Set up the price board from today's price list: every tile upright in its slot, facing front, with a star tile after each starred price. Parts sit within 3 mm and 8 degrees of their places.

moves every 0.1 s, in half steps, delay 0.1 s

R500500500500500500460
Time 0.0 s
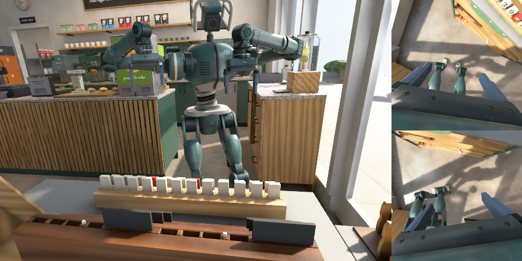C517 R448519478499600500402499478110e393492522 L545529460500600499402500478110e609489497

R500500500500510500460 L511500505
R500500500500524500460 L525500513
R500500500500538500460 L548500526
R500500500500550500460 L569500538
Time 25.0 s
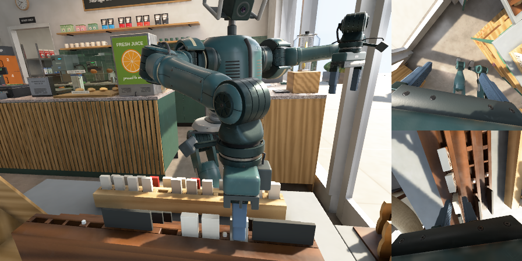C517 R516566320500600500516500599026e477499383 L630529434501600499409500459110e671492495

R511438527e473458508
R521438554
R531460578
R537488594
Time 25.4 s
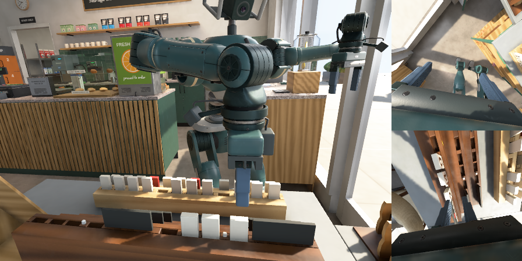C517 R519554328500600499516501599026e471492385 L630529434501600499409500459110e671492495

R538512600
R541526599
R541534599
R537536597
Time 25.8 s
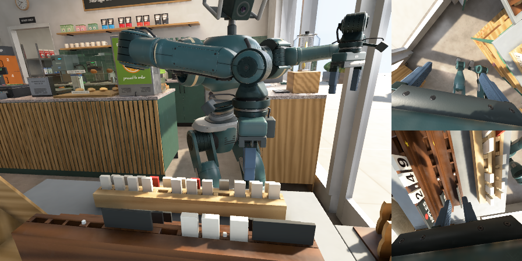C517 R527557349500600499516501599026e463490387 L630529434501600499409500459110e671492495

R537540597
R539542595e511506495
R537546594e517508493
R536550588e524514490
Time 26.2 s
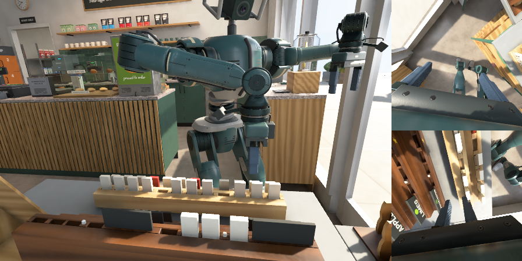C517 R534566369499600499516501599026e463491387 L630529434501600499409500459110e671491495

R533560582e532524488
R528566571503502500500e535528488
R517560549
R507544525
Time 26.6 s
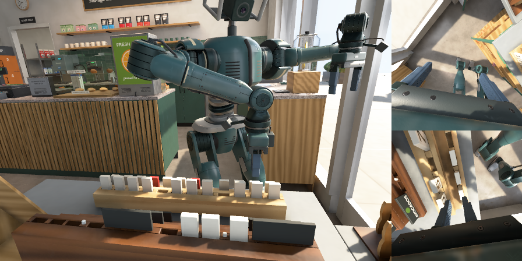C517 R540579385499600500517500599026e470496385 L630529434501600499409500459110e671492495

R501526508
R502508501
hold
hold
R500510500
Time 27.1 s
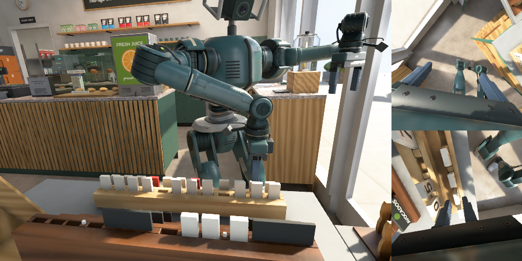C517 R541583387499600500517500599026e472499384 L630529434501600499409500459110e671492495

R498522499498498499500
R498532499
R498536499
R500532500
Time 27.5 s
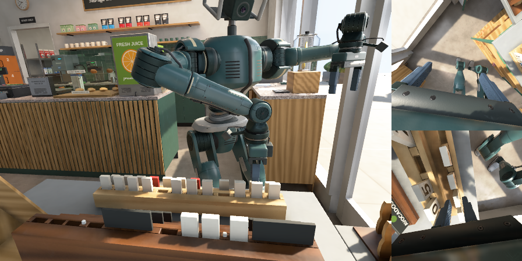C517 R541587387500600500516500599026e472501384 L630529434501600499409500459110e671492495

R500522500500500500474
R500512500
hold
hold
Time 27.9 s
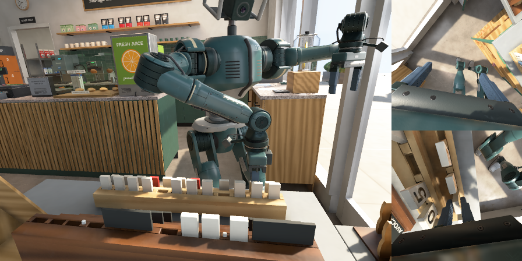C517 R541592387500600500516500599014e473504384 L630529434501600499409500459110e671492495

hold
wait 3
R500478500
R498452499
R493422495
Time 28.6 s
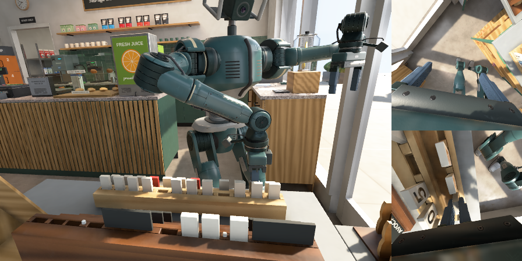C517 R541591387500600500516500599011e473503384 L630529434501600499409500459110e671492495

R484406491e464448509
R467402484e454446517
R452410478
R435422471
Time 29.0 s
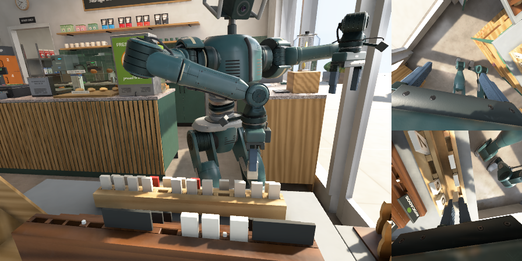C517 R537572385500600499516501599011e465493386 L630529434501600499409500459110e671491495

R423430463
R414446462
R411458460
R406466456e431500550
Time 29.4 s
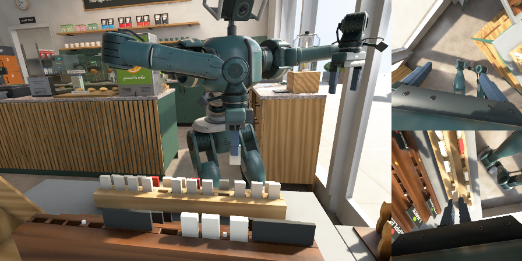C517 R522557378500600500516500599011e449489394 L630529434501600499409500459110e671492495

R404472455499500502500
R402480456
R402486456
R400490455
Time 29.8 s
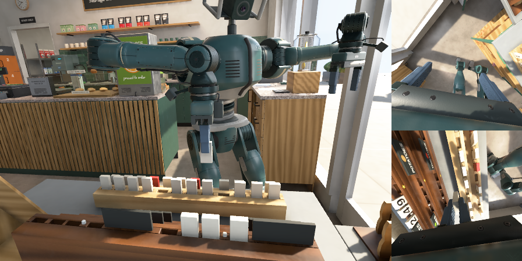C517 R499551368500600500516500599011e433492408 L630529434501600499409500459110e671491495

R402492456
R402494456
R402496456
R398498453
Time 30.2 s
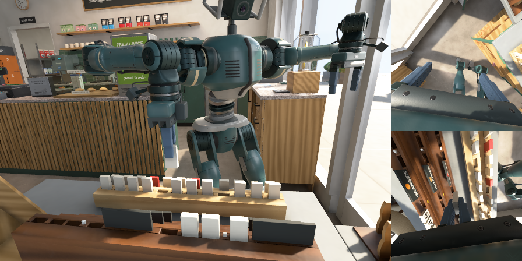C517 R478549358500600500516500599011e427494415 L630529434501600499409500459110e671491495

R397498455
R400498457
R402500456
R403500454
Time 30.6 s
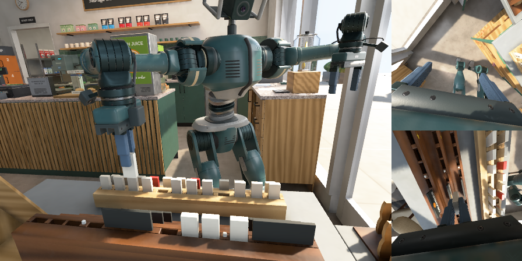C517 R459549349501600500516500599011e425496417 L630529434501600499409500459110e671491495

R402500456
R403502457500500503500e518488478
R409506459e522488472
R429508465e522490472
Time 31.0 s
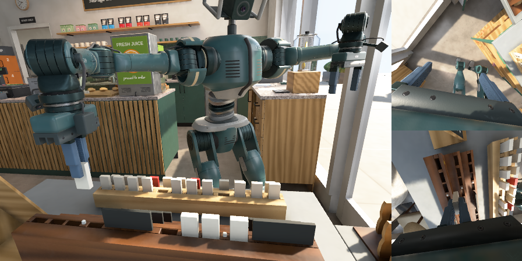C517 R438549340501600501516499599011e427495414 L630529434501600499409500459110e671491495

R453512477
R478506487
hold
hold
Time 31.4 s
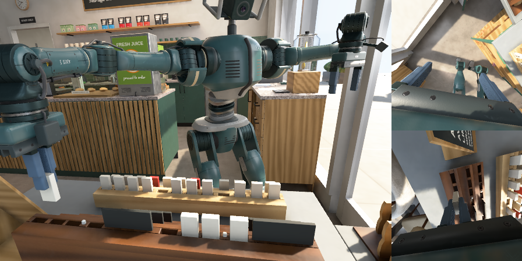C517 R427551334500600500516500599011e430493410 L630529434501600499409500459110e671491495

hold
R501520498500502500500
R501538498501502498500
R501550498
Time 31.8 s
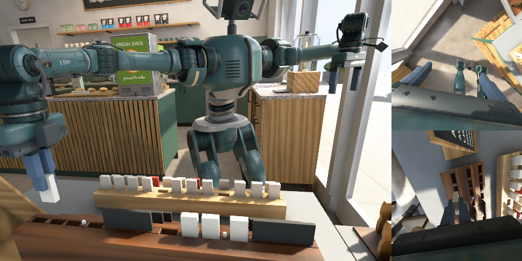C517 R427552334500600500516500599011e431494410 L630529434501600499409500459110e671491495

R500552500
R500544500498500499500
R500534500
R500526500
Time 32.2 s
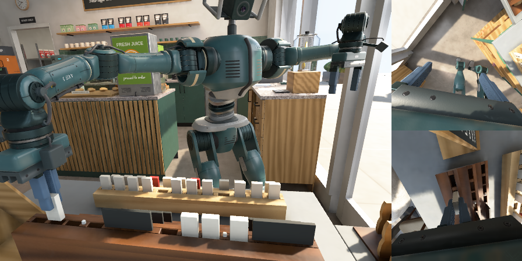C517 R427563334501600500517499599011e432496408 L630529434501600499409500459110e671491495

R500522500
R500514500
hold
hold
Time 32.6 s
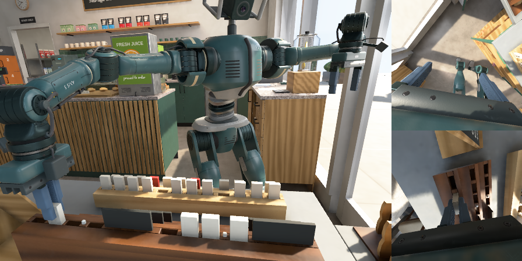C517 R427567334501600500517500599011e432497408 L630529434501600499409500459110e671491495

hold
R500500500500500500515
hold
hold
hold
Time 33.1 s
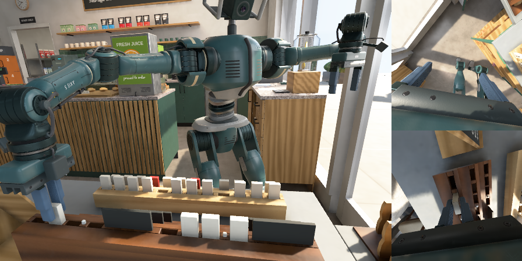C517 R427567334501600500517500599021e432497408 L630529434501600499409500459110e671491495

R500488500
R502464501
R513444516
R530436541
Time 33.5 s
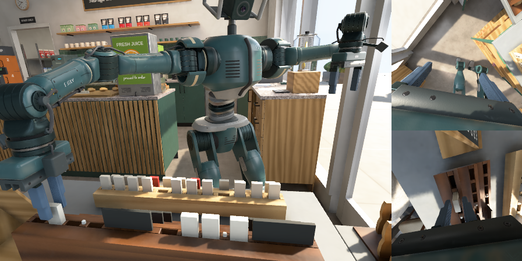C517 R428564334501600500517500599026e431497408 L630529434501600499409500459110e671491495

R547450565
R560482581
R565510589
R568524591
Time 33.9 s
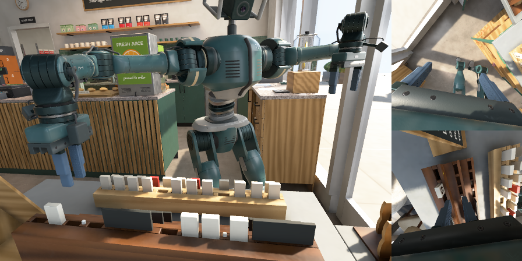C517 R436554346501600500516500599026e422497421 L630529434501600499409500459110e671491495

R566532590e479524558
R566538590e481524552
R566542587e486518544
R563544588e489512541
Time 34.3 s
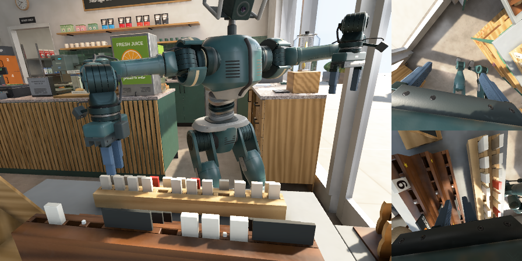C517 R450560365500600499516501599026e417502434 L630529434501600499409500459110e671492495

R563544588e492508533
R563546585e494504525
R561550584e497504518
R558554577e498498506
